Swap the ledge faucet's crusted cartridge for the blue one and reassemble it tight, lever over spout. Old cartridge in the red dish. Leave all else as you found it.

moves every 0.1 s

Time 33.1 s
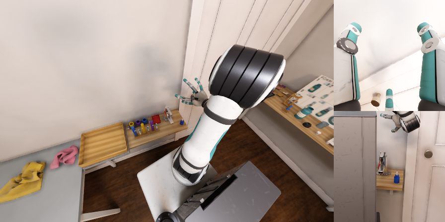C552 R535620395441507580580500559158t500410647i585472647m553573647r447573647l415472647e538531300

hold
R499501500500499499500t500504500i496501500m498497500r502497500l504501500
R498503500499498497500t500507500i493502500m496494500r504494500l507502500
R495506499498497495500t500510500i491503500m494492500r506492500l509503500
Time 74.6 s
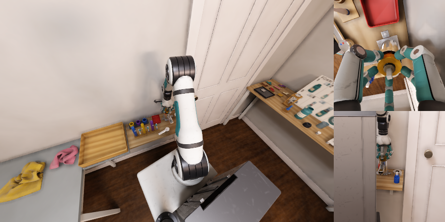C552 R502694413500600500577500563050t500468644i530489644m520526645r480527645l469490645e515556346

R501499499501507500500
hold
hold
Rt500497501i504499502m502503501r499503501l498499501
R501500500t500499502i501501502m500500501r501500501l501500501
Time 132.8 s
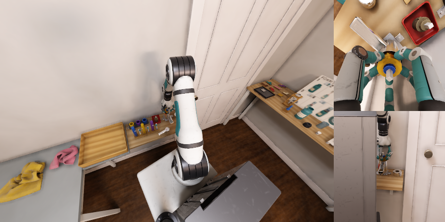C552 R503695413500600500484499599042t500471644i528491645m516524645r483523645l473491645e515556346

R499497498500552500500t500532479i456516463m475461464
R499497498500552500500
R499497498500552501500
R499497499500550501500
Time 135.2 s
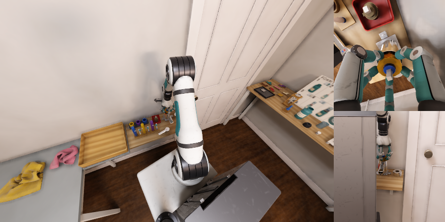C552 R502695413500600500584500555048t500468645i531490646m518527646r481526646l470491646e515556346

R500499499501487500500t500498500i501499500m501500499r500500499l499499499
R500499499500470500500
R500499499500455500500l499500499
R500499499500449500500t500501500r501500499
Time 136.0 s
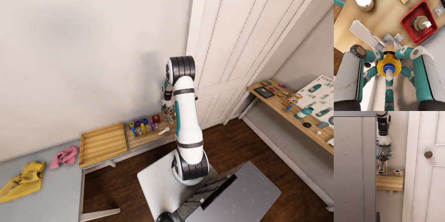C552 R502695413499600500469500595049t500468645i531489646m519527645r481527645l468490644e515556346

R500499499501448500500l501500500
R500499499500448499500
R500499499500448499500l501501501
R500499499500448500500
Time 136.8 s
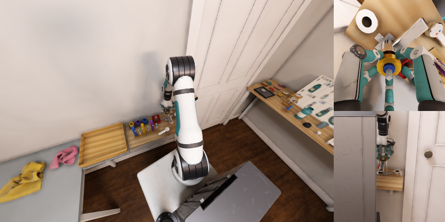C552 R502695413500600500402500478049t500467645i531489646m519527645r481526645l469490645e515556346

R500499499501448500500
R500499499501448500500t500502499
R500499499500448500500
R500499499500451500500
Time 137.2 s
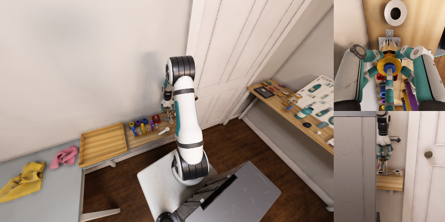C552 R502695413500600500447500415049t500468645i531489646m519527645r481526645l469490645e515556346

R501499499500459500500
R501499499500470500500
R500499499500485500500l500500499
Rl500500499
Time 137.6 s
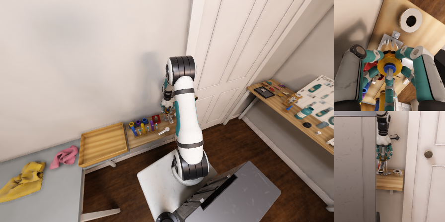C552 R502695413500600500489500401049t500468644i532489646m519527645r481526645l470490645e515556346

Rl499500500
hold
Rt500496502i499501500m500500501r500501501l498499502
R501500499t500495502i497502500m499498501r501499501l501500502
R501500499500501500500
R501499499i501500501m498497501r502498501l503501501
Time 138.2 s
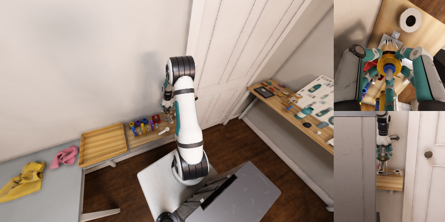C552 R503695413500600500488500401051t500463646i531490647m519526646r481526646l469490647e515556346

R501499499500503500500t500511496i486505494m491488494r508489494l514504494
R501499499500506500500t500526488i467511480m480473480r520473480l532510480
R501499500500515500500t500536478i454515463m473463463r527463463l545514463
R501498500500533500500i455515462m473463463r527463463l545514462
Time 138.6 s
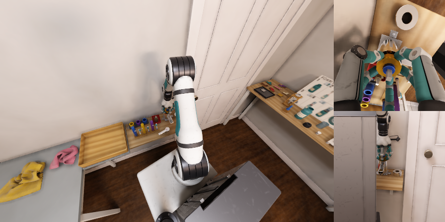C552 R503695413500600500470500404042t500469644i528491645m517522645r484523644l471492645e515556346

R501497500501546500500t500532480i456515464r526463465l545514464
R501497500501551500500m473464465l545512464
R501497500500552500500l545511464
R501497500500552500500m473465465
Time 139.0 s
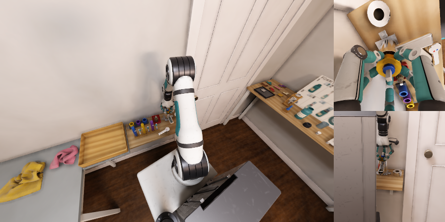C552 R503695413500600500412500452042t500470644i528491645m517522645r484523644l471492645e515556346

R501497500501552500500
R501497499501552500500
R501497499500552500500
R501497499500552500500
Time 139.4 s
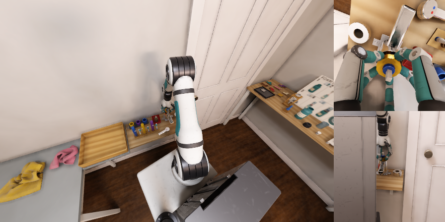C552 R502695413500600500404500529042t500470644i528491645m516523645r483523645l471492645e515556346

R502497499500552500500
R502497499500552500500
R502497498500552500500
R501497498500551500500
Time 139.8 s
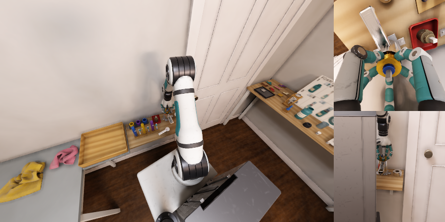C552 R503695413500600501453499588042t500470644i528492645m516523645r483523645l471492645e515556346

R501497498499551500500
R501497498499552500500
R501497498500552500500
R501497498500552500500
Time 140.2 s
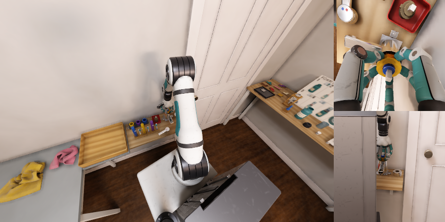C552 R503696413500600501529499596042t500470644i528491645m516523645r483523645l471492645e515556346

R501497498500552501500
R500497497500548501500
R500497498499540500500
R500497498499528500500
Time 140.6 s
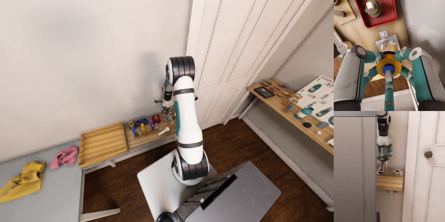C552 R503696413500600500581500558042t500470644i528491645m516523645r483523644l471492645e515557346

R500497498500514500500
hold
hold
Rt500526485i462512474m478469475r523469474l539510474
R500497498500499501500t500511496i484505493m490487493r510487493l517504493
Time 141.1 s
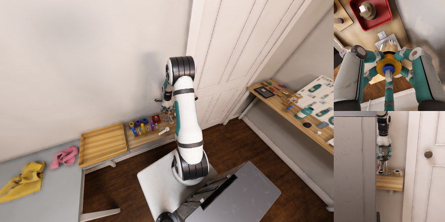C552 R503696413500600501586499552042t500469644i528491645m516523645r483523645l471492645e515557346

R500497498500498501500t500499500i499500500m500500501r500500501l501500500
R500497498500497500500i500500499m500501500l499500500
R500498498500495500500i500500499m500500499r500500499
R500499498500489500500t500500499i499500499r500500499
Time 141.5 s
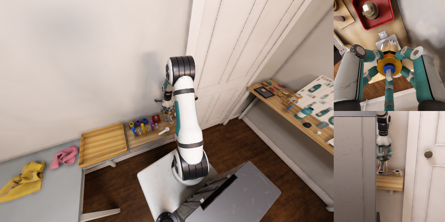C552 R503695413500600501582500557047t500468645i531491645m518526646r481525646l469491646e515556346

R500499499500473500500t500499500i500499500m500499499l499500500
R500499499500457500500t500499500i499499500l499500500
R500499499500449500500m500498499r501500499
R500499499500448500500t500501500
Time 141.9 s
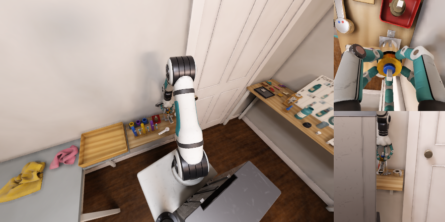C552 R503695413500600501531499595049t500467645i531490646m518526645r481526645l469491646e515556346

R500499499500448500500
R501499498500448500500t500502500i499500499r502499499
R501499499500448499500m499498499
R500499499500448499500m499497499
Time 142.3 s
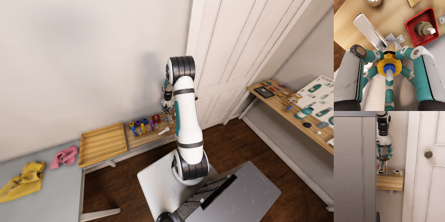C552 R503695413500600500464500593048t500468645i531490645m518526645r481526645l468491646e515556346

R500499499500448500500r502498499
R501499499500449500500m499497499
R501499499500449500500t500501499
R500499499500448500500
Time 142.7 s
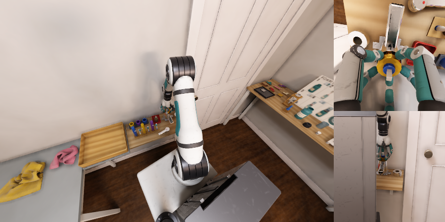C552 R503695413500600500409500540047t500468645i531490645m518526645r481526645l468491646e515556346

R501499499500448500500i499501500m499497499
R501499499501448500500
R501499499501448500500t500502499r502498499
R501499499500448500500
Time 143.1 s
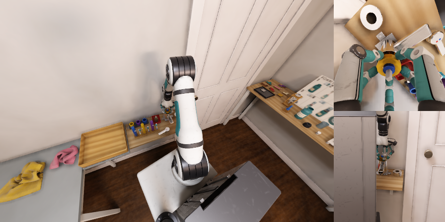C552 R503695413500600500411500454047t500468644i531491645m518525645r481525645l468491646e515556346

R501499499500448500500i499500500m499497499
R500499499500448500500l501500499
R500499499501450500500t500502500r503498500
R500499500501457500500m499497499
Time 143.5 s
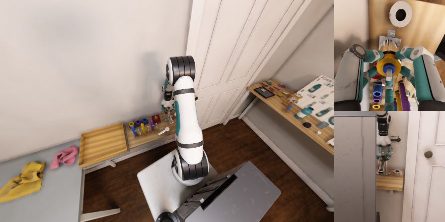C552 R503695413500600500467500406047t500468644i531491645m518525645r481525645l468491645e515556346

R501499500500467500500
R501499500500482500500t500503499
hold
R500500499m498497499
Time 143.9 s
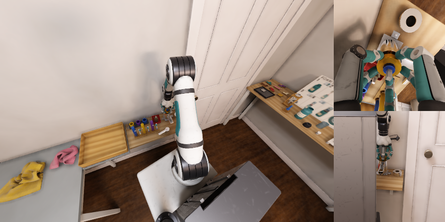C552 R503695413500600500489500401047t500468645i531490645m518525645r482525645l468491645e515556346

Ri498501500
Rt500497502i502499501m502501501r499501501l499499501
Rt500496502m502503502r498502501l502500502
R500499500t500496502
R500499500500501500500l503501501
R501499499500503500500t500509497i488504496m493490496r507490496l511503495
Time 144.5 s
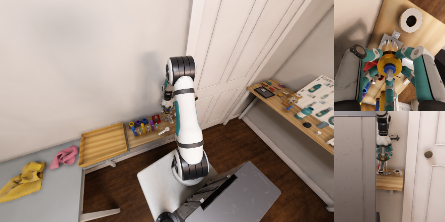C552 R502695413500600500488500401053t500464647i532490646m520528647r480527646l470491647e515556346

R501499499500505500500t500525489i469510483m481473482r519474483l529509482
R501499499500512500500t500535479i456514467m473462466r527463467l543513466
R500498499500529500500t500533478i455515463m473462463r527463464l544514463
R501498499500544500500i456516464m473463465
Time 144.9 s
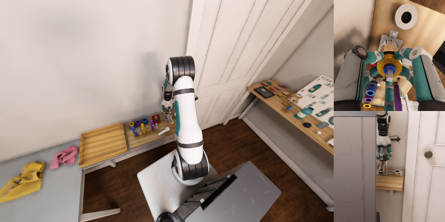C552 R503695413500600500473500404042t500470645i528490645m517524645r483523644l473491645e515557346

R501498499500550500500t500532479
R501498499500552500500
R500498499500552500500m474462465
R500498499501552500500
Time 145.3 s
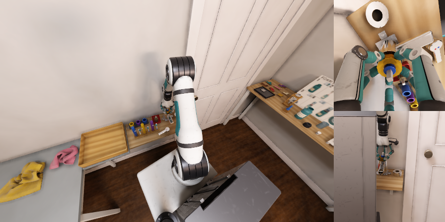C552 R503695413500600500410500457042t500471644i528490645m516524645r483523644l473492645e515557346

R500498499501552500500
R500498499500552501500
R500498499500552501500
R500498498500552500500
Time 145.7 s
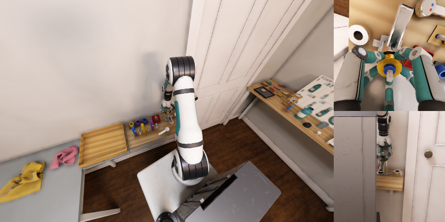C552 R502696413499600500406499534042t500471644i528490645m516524645r483523644l473492645e515557346

R500498498500552500500
R500498498500552500500
R500498499500552500500
R500498499500552500500
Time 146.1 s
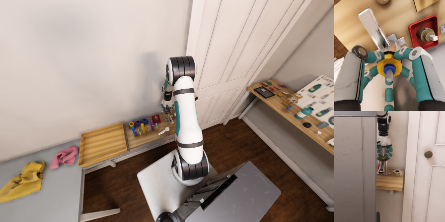C552 R503696413500600500449500586042t500471644i528490645m516524645r483523644l473492645e515557346

R500498499500552500500
R499498499500552500500
R499498499500552500500
R499498499500551500500
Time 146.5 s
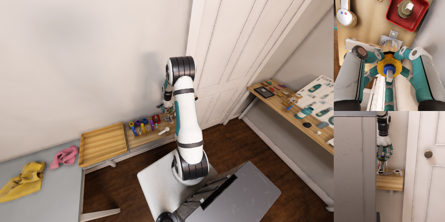C552 R503696413500600500535500594042t500471644i528490645m516524645r483523644l473492645e515557346

R499498499500549500500t500531480i457517464m475461465r528464464l543514464
R500497499500542500500
R500497499500531500500
R499498500500517500500
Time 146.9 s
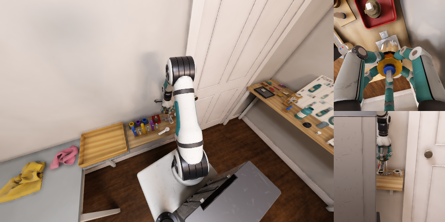C552 R503696413500600500583500556042t500471644i528490645m517524645r483523644l473492645e515557346

hold
hold
Rt500529483i459516469m476464469r525466469l540512469
R500497500500499501500t500514493i479509489m488481489r513482489l521507489
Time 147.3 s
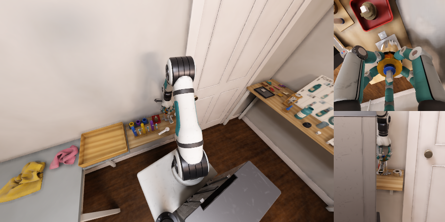C552 R503696413500600500586500552042t500471644i528490645m517524645r483523645l473492645e515557346

R500497500500498501500t500499500i499500500m500499500r500499500l501500500
R500498500500497500500i501500500m501500500r500501500l499500500
R500498499500495500500
R500499499500489500500t500500499m500500499
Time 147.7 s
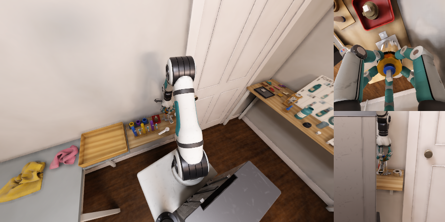C552 R503695413500600500582500557047t500469645i531490646m518527646r481525645l470491646e515557346

R500499499500472500500t500499499i501499499m501500499r500500499l500500499
R500499499500456500500
R500499499500450500500t500499500i501499500r501500499
R500499500500449500500
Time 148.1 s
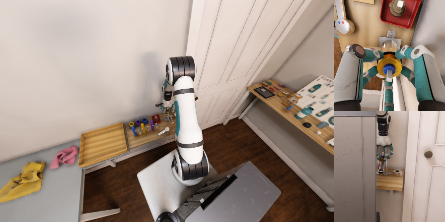C552 R502695413500600500532500595049t500467644i531489645m519527645r480526645l469490645e515557346

R500499500500448500500t500500501
R500499499500448500500t500501500r502500500
R501499499500448500500l501501499
R500499499501448500500
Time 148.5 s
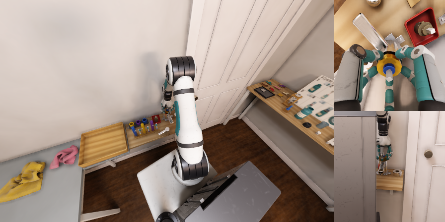C552 R503695413500600500455500589049t500468644i532489645m519527645r481526645l469490645e515557346

R500499499501448500500t500501500r501499500l501502500
R500499499500448500500
R501499499500448500500l502502500
R501499499500448500500t500502500
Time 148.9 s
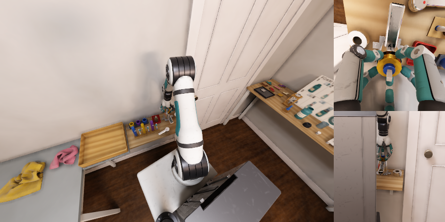C552 R503695413499600500405499531049t500468645i532489645m519527645r481526645l469491646e515556346

R500499499500448500500r501498499
R500499499500448500500
R500499499501449500500t500502499
R500499499501449500500l502500499
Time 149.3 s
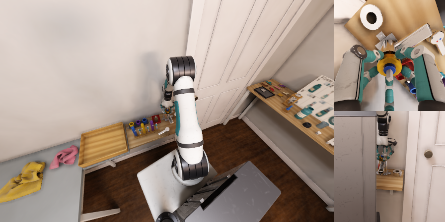C552 R502695413499600500411500455048t500468645i532489645m519527645r481525645l470492645e515556346

R500499499500448499500
R500499499500448499500r501499500
R501499498500450500500t500502499
R501499498500457500500
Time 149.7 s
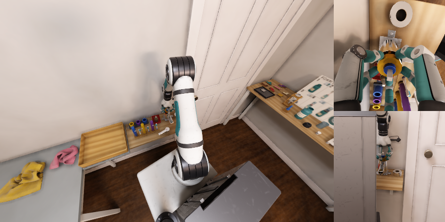C552 R503695413500600500467500406048t500468644i532489645m519527645r481525645l470491645e515556346

R501499499500467500500
R500500499500482500500t500502499
hold
R501499499
R501499499m499500501
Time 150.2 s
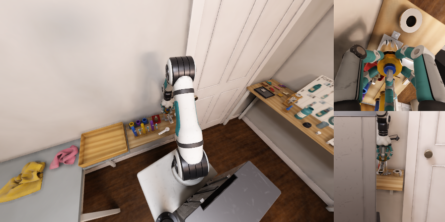C552 R502695413500600500489500401048t500469644i532489645m519527645r481525645l470491645e515557346

Rt500496502i501500501m501501502r499503501l497499501
Rt500495502i498501501m500499501
Rm499497501
R501498499501501501500i497502500m498496500r499501501l498499501
R501499499501503501500i496502501r499501501
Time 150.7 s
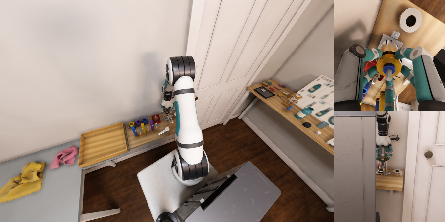C552 R503695413500600500488500401052t500464646i531490646m519526647r480528646l467490646e515556346

R501499499500505500500t500515494i480507490m488484490r512483491l520506491
R500499500500512500500t500529485i463512475m478470475r523468476l538512476
R499499500500529500500t500535478i455515461m473463462r528462463l546514463
R500498500500544500500t500532480i457515463m473464464r525463466l544514465
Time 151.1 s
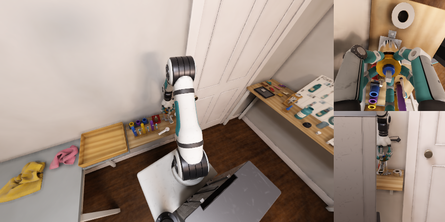C552 R503696413500600500457500410042t500470644i527490645m517522644r484525644l471491644e515556346

R500497500500551500500t500531481r524463467
R500497500500552500500l544513466
R500497500500552500500i458515464
R500497500500552501500
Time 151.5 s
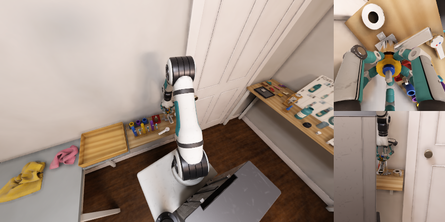C552 R503696413500600500410500457042t500470644i527491645m517522645r484525644l471491644e515557346

R500497500500552501500
R501497500500552500500
R501497500500552500500
R501497500500552501500
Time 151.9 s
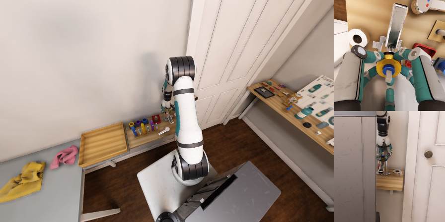C552 R503696413500600500410500543042t500470644i527491645m517522645r484525644l471491644e515557346

R501497500500552501500
R501497499500552501500
R501497499500552500500i458516464m472465464r523462467
R501497499500552500500
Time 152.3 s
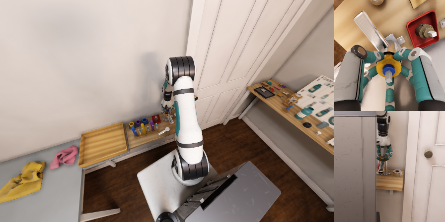C552 R503696413501600500467500594042t500470644i527491645m517522645r484525644l471491644e515557346

R502497499500552501500
R502497499500552501500
R502497498500548500500
R501497498500540500500
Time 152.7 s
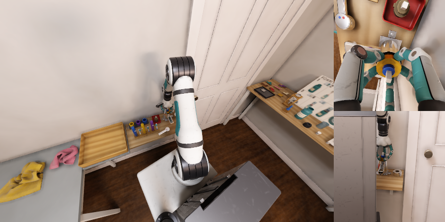C552 R503696413500600500533500595042t500470644i527491645m517523645r484525644l471491644e515557346

R501497498500530501500r523462467l543515466
R501497498501521501500
R501497498501516500500
R501497498500514500500
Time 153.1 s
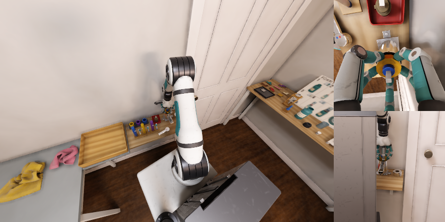C552 R503696413500600500566500575042t500470644i527492645m516523645r484525644l471491644e515557346

R501497498500514500500
R501497498500513500500
R501497497500513500500
R501497497500514500500
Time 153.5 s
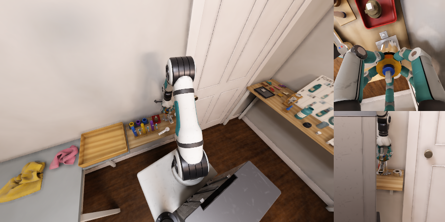C552 R503696413500600500580500559042t500470644i527492645m516523645r484525644l471491644e515557346

R501497497500513500500
R501497497500513500500
R501497497501511500500
hold
